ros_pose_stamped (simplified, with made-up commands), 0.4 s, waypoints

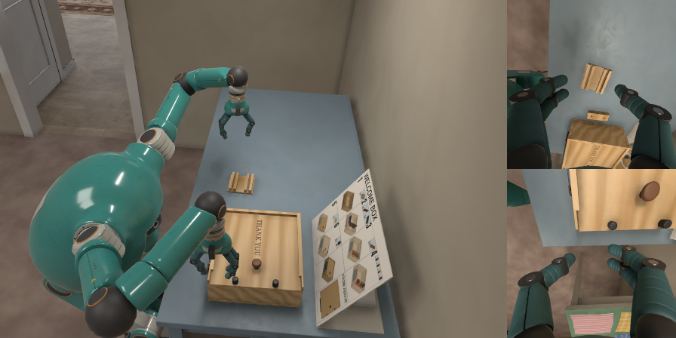R 400 -213 190, 4 0 -100, 99 10 4, 47, tips 0 -33 146, 12 32 147, -12 32 147. L 351 404 209, -1 0 -100, 97 26 -1, 69, tips 0 44 146, 12 -42 147, -12 -42 147. Base. Camera 555 -870 1090, -8 77 -63, 99 13 4
right_pose: {position: {x: 0.4003, y: -0.2129, z: 0.1897}, orientation: {x: 0.670, y: 0.742, z: 0.012, w: 0.014}}
right_gripper: {position: 0.0474}
right_thumb: {thumb_x: 0.0000, thumb_y: -0.0328, thumb_z: 0.1456}
right_index: {index_x: 0.0115, index_y: 0.0318, index_z: 0.1466}
right_middle: {middle_x: -0.0115, middle_y: 0.0315, middle_z: 0.1465}
left_pose: {position: {x: 0.3506, y: 0.4035, z: 0.2090}, orientation: {x: -0.609, y: -0.793, z: 0.003, w: 0.004}}
left_gripper: {position: 0.0690}
left_thumb: {thumb_x: 0.0000, thumb_y: 0.0436, thumb_z: 0.1457}
left_index: {index_x: 0.0115, index_y: -0.0424, index_z: 0.1467}
left_middle: {middle_x: -0.0115, middle_y: -0.0425, middle_z: 0.1468}
base: {forward: 0.0000, left: 0.0000, turn_left: 0.000}

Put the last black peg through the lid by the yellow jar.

right_pose: {position: {x: 0.3521, y: -0.2559, z: 0.2172}, orientation: {x: 0.654, y: 0.756, z: 0.002, w: 0.005}}
right_gripper: {position: 0.0610}
right_thumb: {thumb_x: 0.0000, thumb_y: -0.0388, thumb_z: 0.1456}
right_index: {index_x: 0.0115, index_y: 0.0376, index_z: 0.1466}
right_middle: {middle_x: -0.0115, middle_y: 0.0380, middle_z: 0.1465}
left_pose: {position: {x: 0.3506, y: 0.4037, z: 0.2086}, orientation: {x: -0.609, y: -0.793, z: 0.003, w: 0.004}}
left_gripper: {position: 0.0693}
left_thumb: {thumb_x: 0.0000, thumb_y: 0.0439, thumb_z: 0.1457}
left_index: {index_x: 0.0115, index_y: -0.0425, index_z: 0.1468}
